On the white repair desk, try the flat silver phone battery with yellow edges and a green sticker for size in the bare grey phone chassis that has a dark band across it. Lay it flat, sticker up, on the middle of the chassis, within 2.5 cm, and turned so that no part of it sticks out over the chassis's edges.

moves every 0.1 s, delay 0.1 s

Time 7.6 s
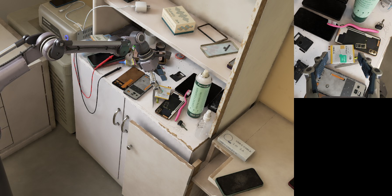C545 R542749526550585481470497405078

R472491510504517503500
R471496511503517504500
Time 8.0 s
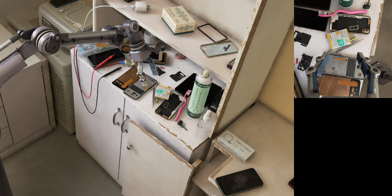C545 R529746531540588474447499415074

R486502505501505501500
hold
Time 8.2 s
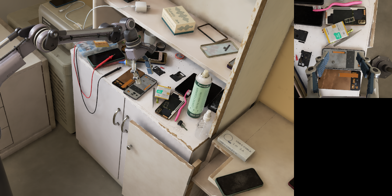C545 R524746532537589474441501419074

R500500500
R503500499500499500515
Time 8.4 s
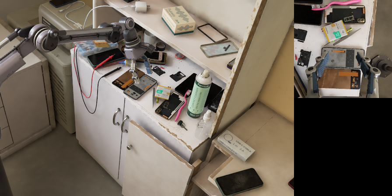C545 R524746532537589473441500419074

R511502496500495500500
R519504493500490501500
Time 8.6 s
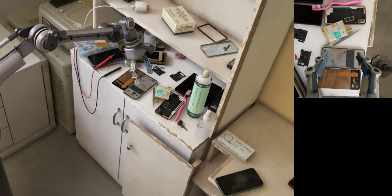C545 R525746532537589474442500418083

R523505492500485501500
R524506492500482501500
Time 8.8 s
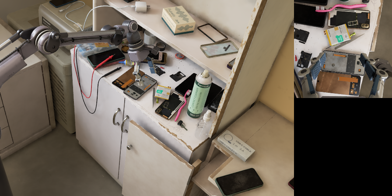C545 R530747530538589477450499414089

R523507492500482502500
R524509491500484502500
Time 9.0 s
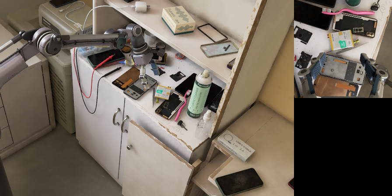C545 R535748529540590482462499407089

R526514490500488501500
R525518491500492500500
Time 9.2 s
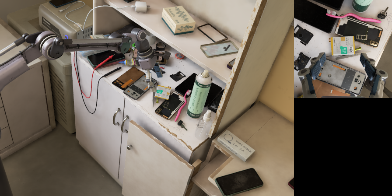C545 R540751527541590487473498404089

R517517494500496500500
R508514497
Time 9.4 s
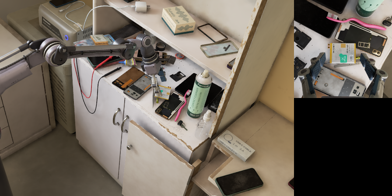C545 R545755525541590489478498403089

R503510500
R502506500
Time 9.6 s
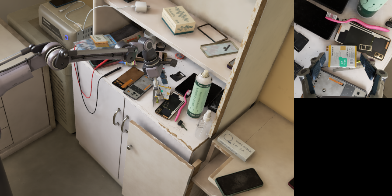C545 R546757525541590489478498402089

hold
hold
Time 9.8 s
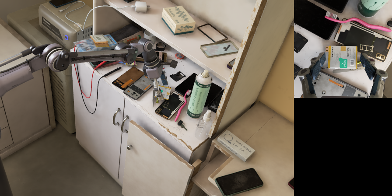C545 R547758525541590489478498402089

R499500500500500500485
hold
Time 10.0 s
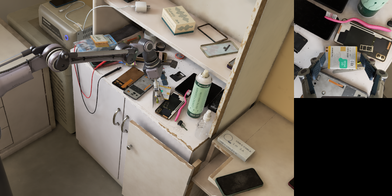C545 R547758525541590489478498403089

hold
hold
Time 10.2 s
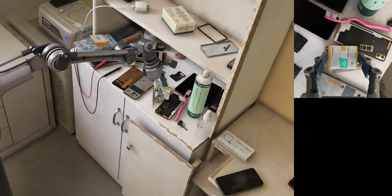C545 R547758525541590489478498402078

hold
R500500500500500500495
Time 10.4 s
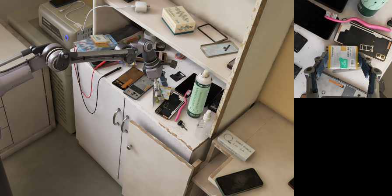C545 R547758525541590489478498402078

hold
hold
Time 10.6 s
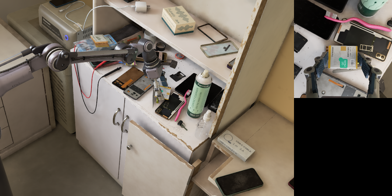C545 R547758525541590489478498402078

R499496500
R497490500
R493484500500502500500
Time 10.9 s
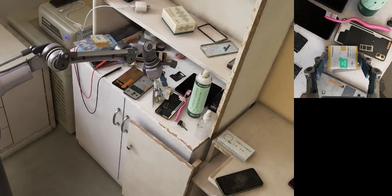C545 R546758525541590489478498403078

R489481502500506499500
R482480505499511499500
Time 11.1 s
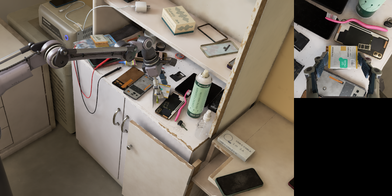C545 R545755525541590489477498403078

R477481508499515499500
R475486510499516499500
